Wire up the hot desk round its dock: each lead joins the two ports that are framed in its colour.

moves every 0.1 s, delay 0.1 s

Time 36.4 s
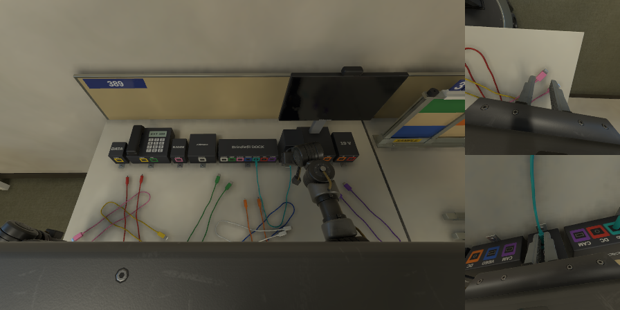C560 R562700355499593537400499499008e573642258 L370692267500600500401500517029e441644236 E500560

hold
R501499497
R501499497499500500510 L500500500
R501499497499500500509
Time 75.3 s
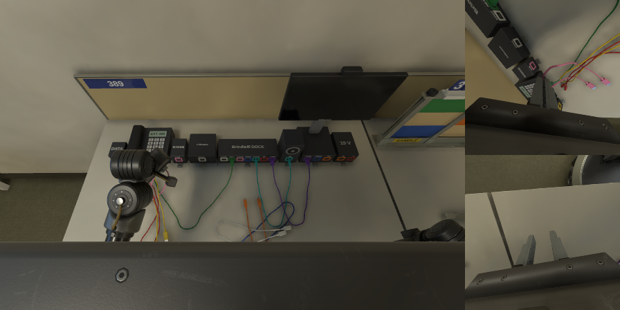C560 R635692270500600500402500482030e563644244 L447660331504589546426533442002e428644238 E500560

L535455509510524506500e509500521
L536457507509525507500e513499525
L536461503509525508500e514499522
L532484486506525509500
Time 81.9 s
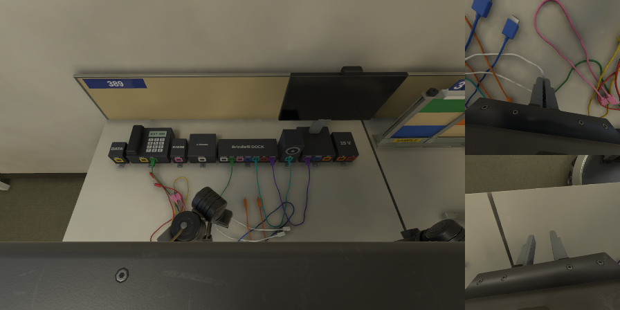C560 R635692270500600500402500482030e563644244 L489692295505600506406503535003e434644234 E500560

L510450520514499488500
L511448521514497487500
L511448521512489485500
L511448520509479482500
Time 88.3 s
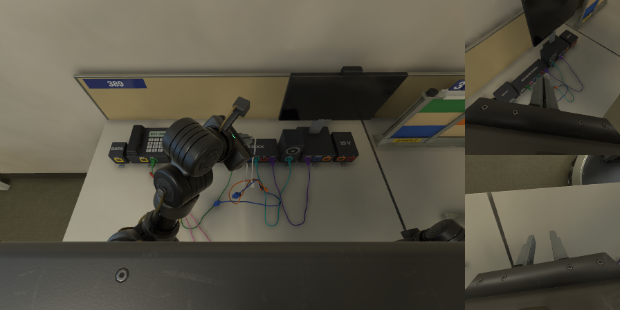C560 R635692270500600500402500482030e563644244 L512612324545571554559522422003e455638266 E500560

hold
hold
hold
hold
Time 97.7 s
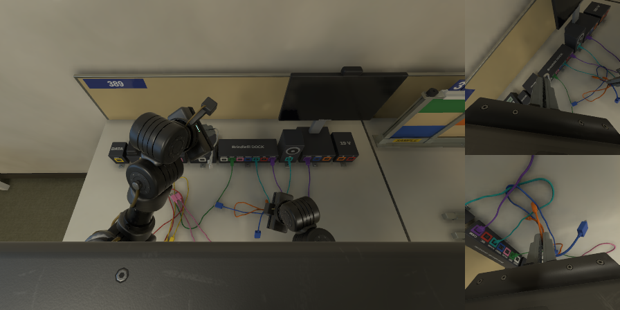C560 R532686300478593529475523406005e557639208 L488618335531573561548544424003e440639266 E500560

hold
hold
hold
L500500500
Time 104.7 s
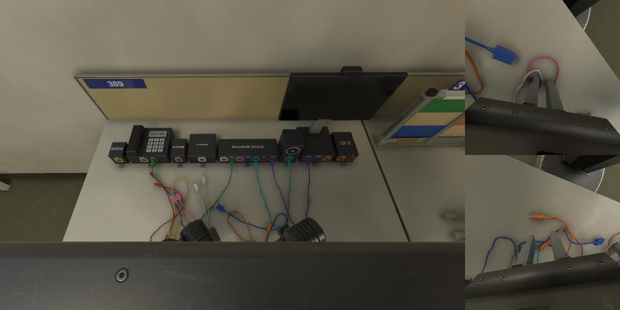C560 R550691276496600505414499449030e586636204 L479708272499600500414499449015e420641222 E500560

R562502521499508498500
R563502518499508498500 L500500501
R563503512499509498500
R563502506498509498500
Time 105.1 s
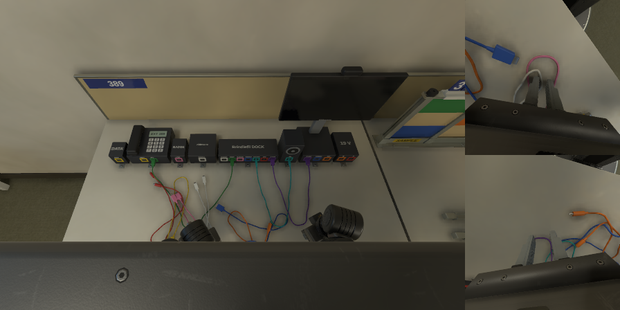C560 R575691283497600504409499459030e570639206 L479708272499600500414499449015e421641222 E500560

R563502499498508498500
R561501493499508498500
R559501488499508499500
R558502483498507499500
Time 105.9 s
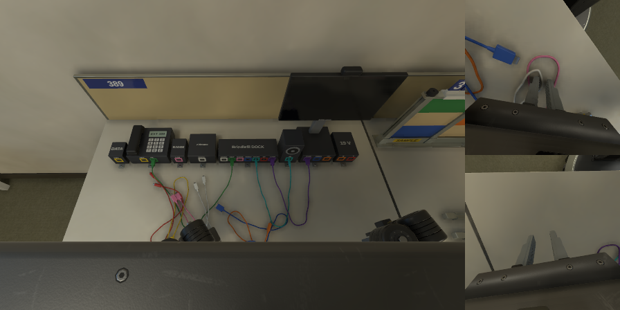C560 R623692275499600501402499479030e569643224 L479708272499600500414499449015e421641222 E500560

R533501485
R519500491499501499500
R509500496
hold
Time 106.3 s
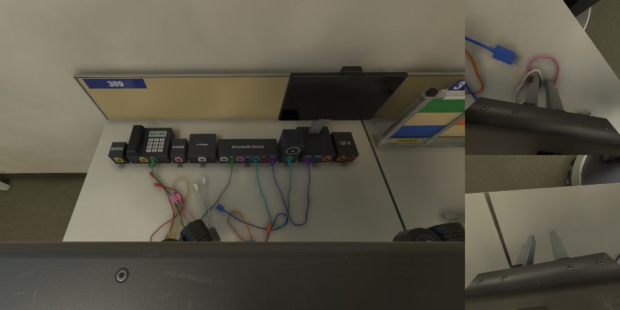C560 R635693269500600500402500482030e573643227 L479708272499600500414499449015e421641222 E500560

hold
hold
hold
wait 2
L500492500
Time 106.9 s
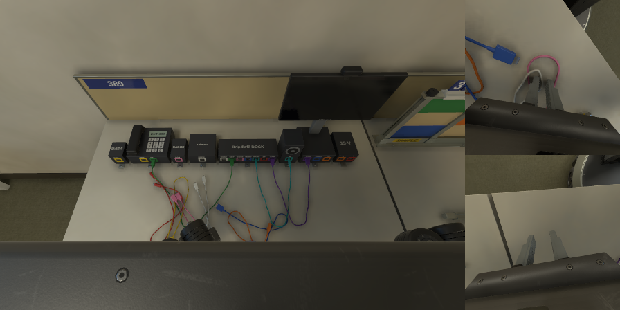C560 R635693269500600500402500482030e573643227 L479708272499600500414499449015e421641222 E500560

L500478500
L500467510501502500510
L498463527502504501500
L496468546503506502500
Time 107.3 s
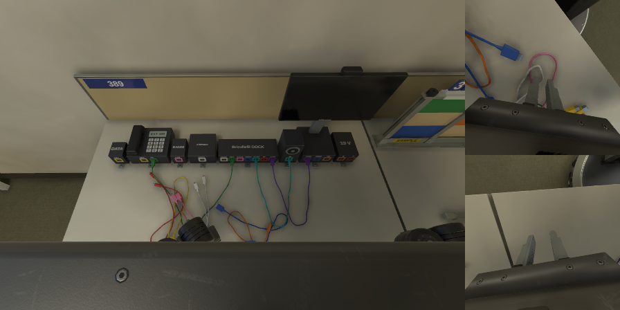C560 R635693269500600500402500482030e573643228 L479698275499600501413500450023e423642222 E500560

L494480559504508502500
L494491566505509502500
L493496569505510502500
L493499567505510502500
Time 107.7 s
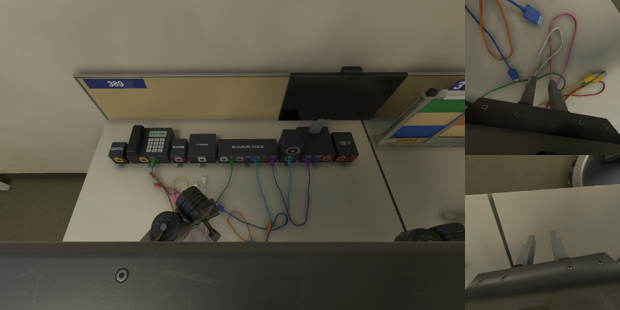C560 R635693269500600500402500482030e573643227 L476690299497600507408500461025e432644236 E500560

L493500567505509502500
L494505565505508501500
L494513561505507501500
L495518550504506500500
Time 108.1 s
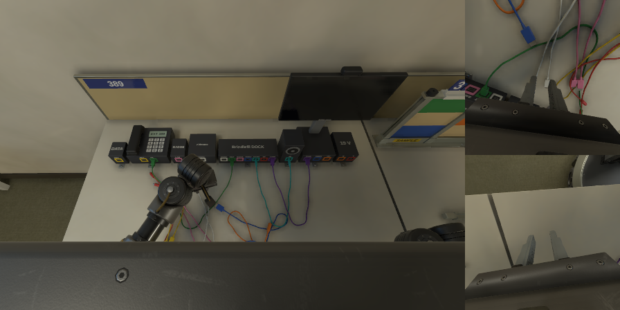C560 R635693269500600500402500482030e573643227 L473692327496599513404500473025e437642254 E500560

L496517536
L498512519502501500500
L499506507
hold
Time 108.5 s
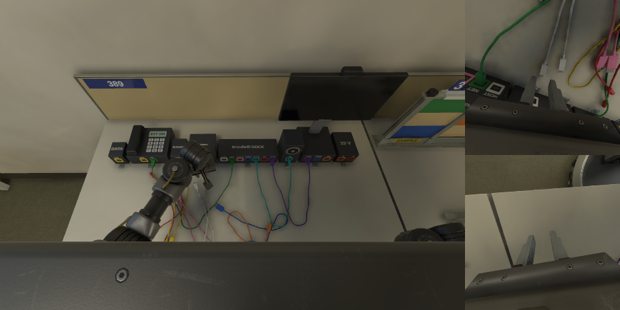C560 R635693269500600500402500482030e573643227 L472698340496599517403500477025e438641262 E500560

L500500500500500500500
hold
L500500500
L501506496
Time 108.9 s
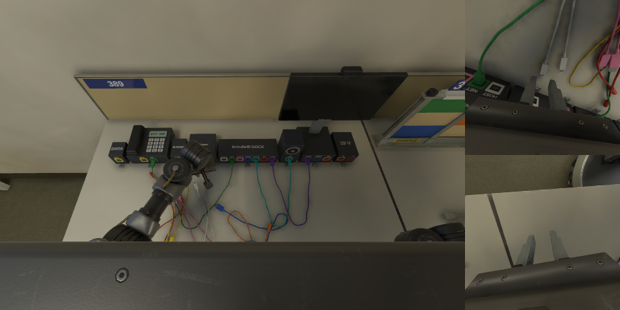C560 R635693269500600500402500482030e573643227 L472698340496598517403500477025e438641262 E500560

L502515491500501500500
L502521490
L501522495
L500517499
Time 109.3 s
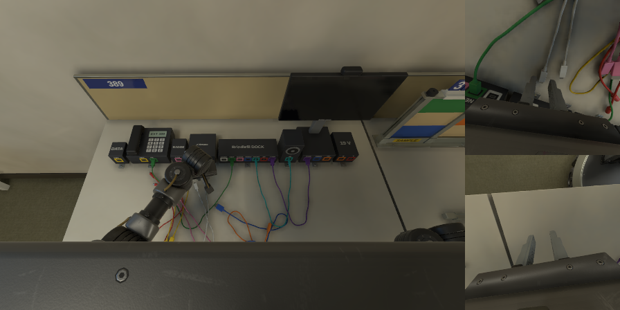C560 R635693269500600500402500482030e573643227 L473704337496599517403500478025e437641261 E500560

L500509500
hold
hold
L500499500500500500475
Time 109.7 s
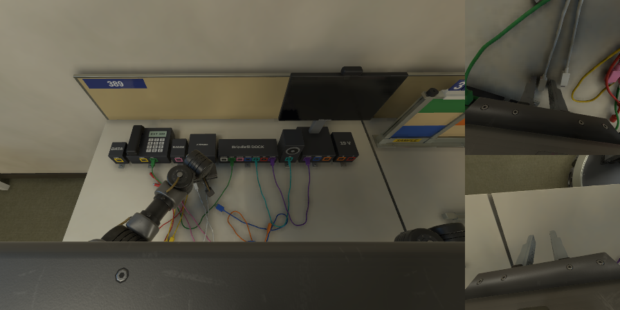C560 R635693269500600500402500482030e573643227 L473708337496599517402500478025e436641261 E500560

L500500500
hold
hold
hold
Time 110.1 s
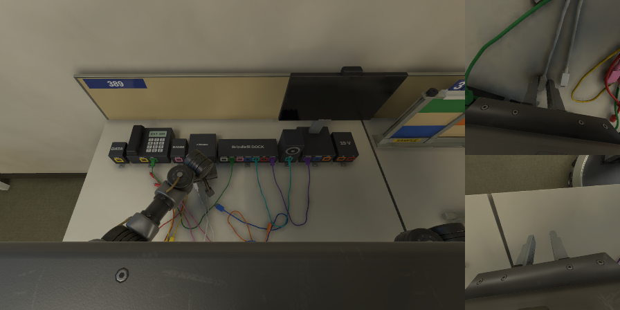C560 R635693269500600500402500482030e573643227 L473708337496599517402500478012e436641261 E500560

hold
hold
hold
L500484500
L502469500500501500500
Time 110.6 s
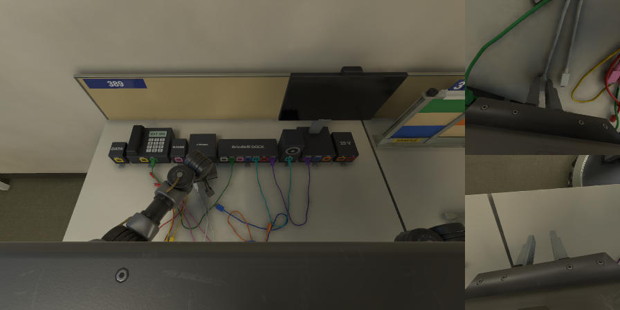C560 R635693269500600500402500482030e573643227 L473706337496598517402500478012e437641261 E500560

L512460501500505500500
L524461503500509501500
L539475507500512501500
L548493512500513500500
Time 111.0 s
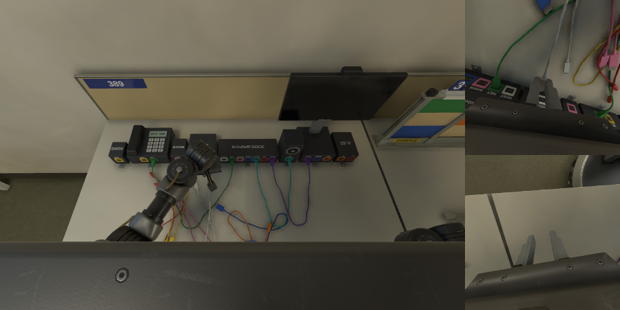C560 R635693269500600500402500482030e573643228 L482691339498598518401500489012e442640264 E500560

L539510520500509500500
L523519526500505500500
L508522524e507488526
L502519517
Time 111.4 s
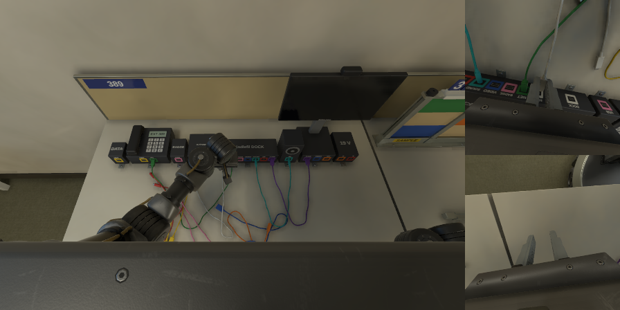C560 R635693269500600500402500482030e573643227 L493697347499598517400499498012e449635275 E500560

L499512509501500499500
L499504503
L499501500
hold
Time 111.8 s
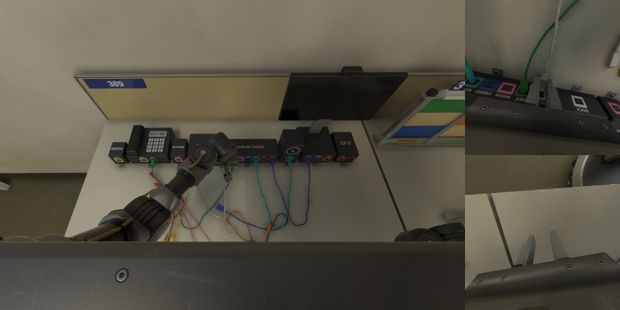C560 R635693269500600500402500482030e573643227 L493700350500598518400500498012e449634278 E500560

hold
L500500502499500500500
L500501504
L500500505
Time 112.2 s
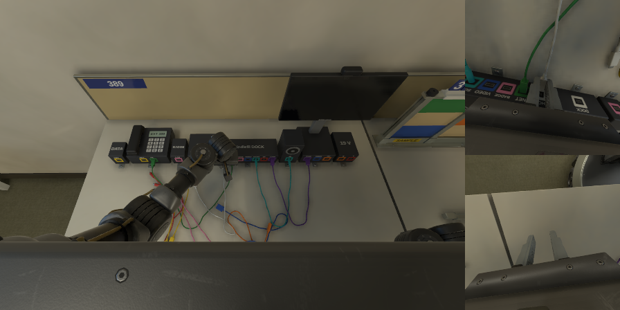C560 R635693269500600500402500482030e573643227 L493701351500598517400500498012e450633279 E500560

L500500506
L500499507
L500499508
L500500510
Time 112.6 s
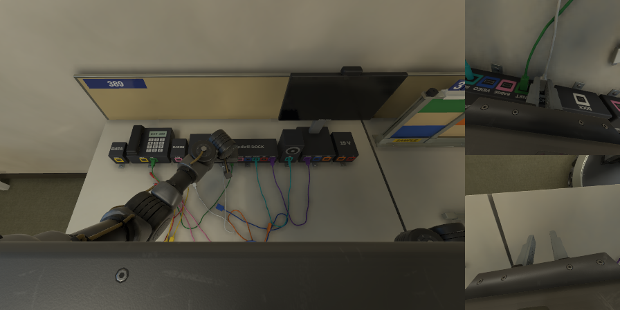C560 R635693269500600500402500482030e573643228 L493701353499599517400500499012e451632281 E500560

L500500513
L500501516
L500501518
L500501515
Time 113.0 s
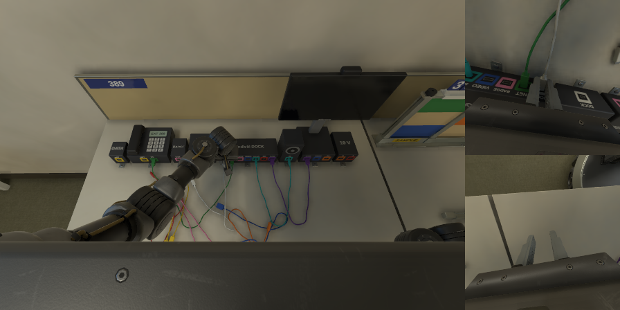C560 R635693270500600500402500482030e573644229 L493701356499599515400499499012e452630285 E500560

L500501514
L500501510
L500501505
L500501501
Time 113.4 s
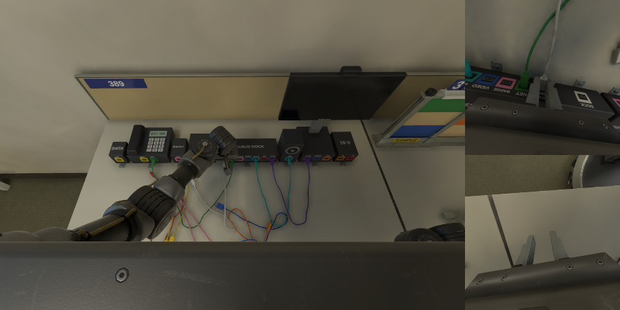C560 R635693270500600500402500482030e573644228 L493700355499599515400499499012e452631284 E500560

L500501498
hold
hold
L500500498500500500510
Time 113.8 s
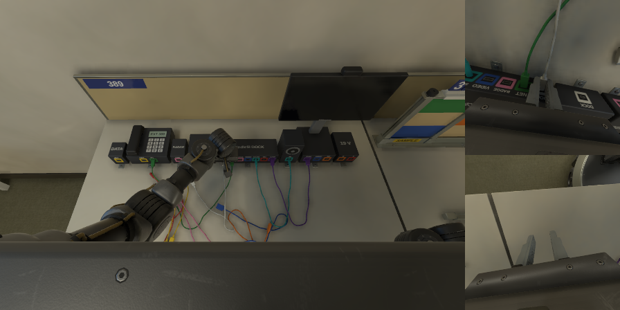C560 R635693269500600500402500482030e573643227 L493701354500598518400500498012e451632281 E500560

L500500498499500500508
L500500499
L500500500500499500500
L500498500500499500505
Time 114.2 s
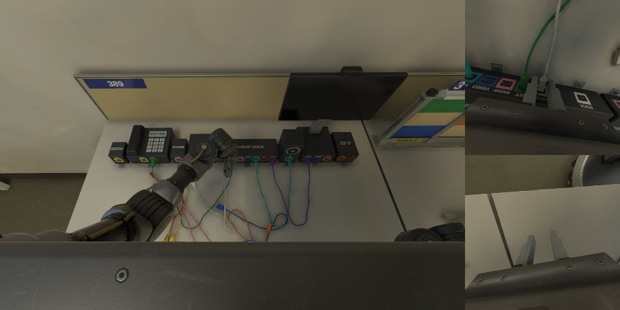C560 R635693269500600500402500482030e573643227 L493701354500599517400500498020e451632281 E500560

L499488496
L497478490500498500500
L490476474500493500500
L480480461500487500500
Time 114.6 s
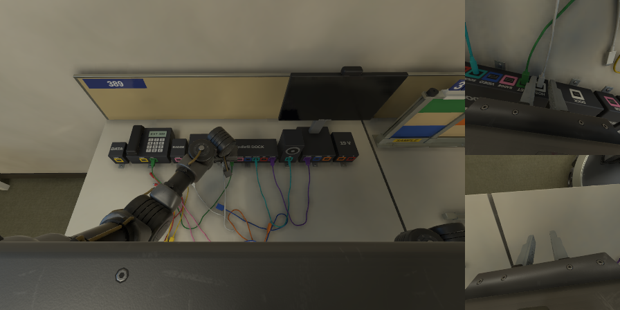C560 R635693269500600500402500482030e573643227 L492693349499599517400500494025e449635275 E500560

L465490459500482500500
L454499465500479500500
L450510473500480500500
L456518479500483500500
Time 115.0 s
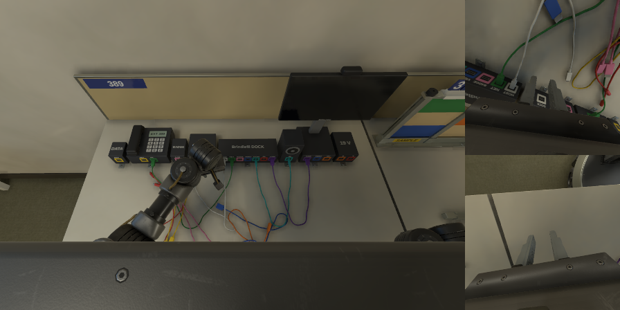C560 R635693269500600500402500482030e573643228 L475692334495598517406501467025e437642259 E500560

L468519486499489501500
L479514490499495501500
L489508495500498500500
hold
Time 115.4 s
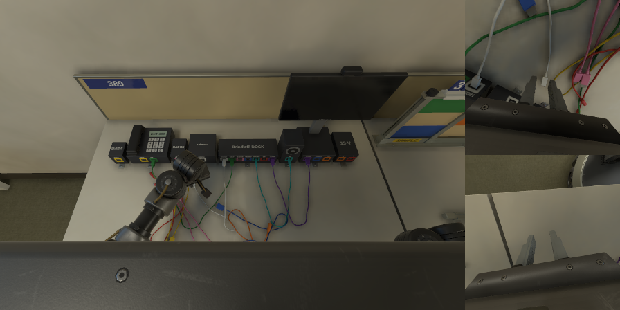C560 R635693269500600500402500482030e573643227 L465698329493599515410500457025e432643253 E500560

hold
hold
L495503507500499501500
L490507513500497501500
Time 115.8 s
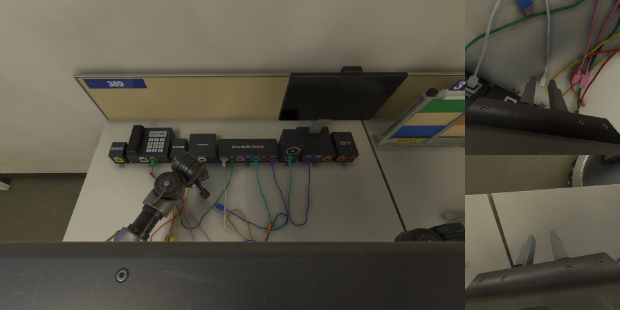C560 R635693269500600500402500482030e573643227 L464699330493599515410500457025e432642253 E500560

L491513513500497500500
L495518507500498500500
L498518502
L499515500500499500500
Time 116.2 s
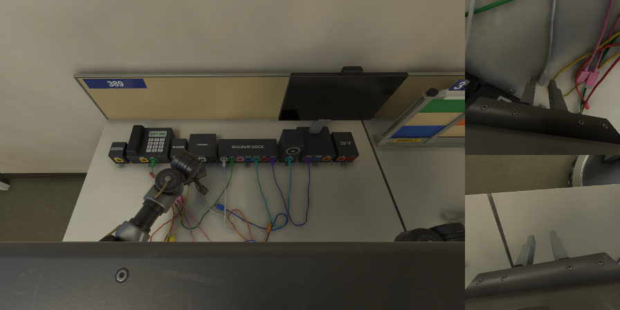C560 R635693269500600500402500482030e573643227 L462705334492599515411499454025e432642256 E500560

L500508500
hold
hold
L500501500500500500475
hold
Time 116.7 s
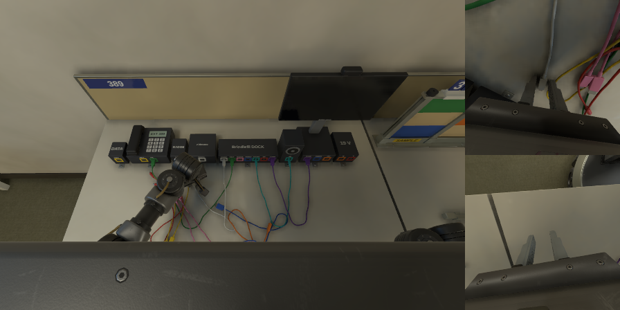C560 R635693269500600500402500482030e573643227 L462707334492599515412499453025e432642257 E500560

hold
hold
hold
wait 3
L501488500
